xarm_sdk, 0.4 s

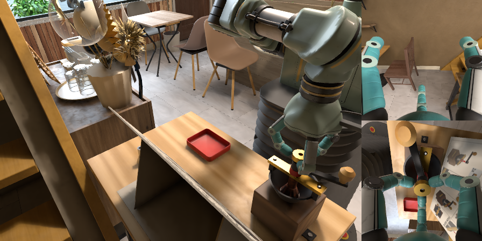R 426 154 184, 0 -1 -100, 94 -35 0, 31, tips 0 -23 131, 20 11 131, -20 12 132. L 399 508 381, 99 14 -7, 15 -89 43, 142, tips 0 82 147, 71 -41 147, -71 -41 147. Base. Camera 802 324 540, -43 -70 -57, -82 56 -7
right.set_servo_cartesian([426.5, 154.2, 184.0, -179.9, 0.5, 69.3])
right.set_gripper_position(185)
right.move_thumb(0.0, -23.3, 131.1)
right.move_index(20.4, 10.7, 131.2)
right.move_middle(-20.4, 12.3, 131.7)
left.set_servo_cartesian([399.2, 508.3, 381.2, 99.4, -63.9, 89.4])
left.set_gripper_position(850)
left.move_thumb(0.0, 82.0, 146.6)
left.move_index(71.1, -41.0, 146.5)
left.move_middle(-71.1, -41.0, 146.5)
base.move(0.0, 0.0, 0.0)

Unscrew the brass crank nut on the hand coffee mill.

right.set_servo_cartesian([426.5, 154.5, 184.4, -180.0, 0.6, 11.7])
right.set_gripper_position(190)
right.move_thumb(0.0, -23.2, 131.2)
right.move_index(20.4, 11.3, 131.1)
right.move_middle(-20.9, 12.1, 131.9)
left.set_servo_cartesian([399.1, 508.5, 381.2, 99.4, -63.9, 89.4])
base.move(0.0, 0.2, 0.0)
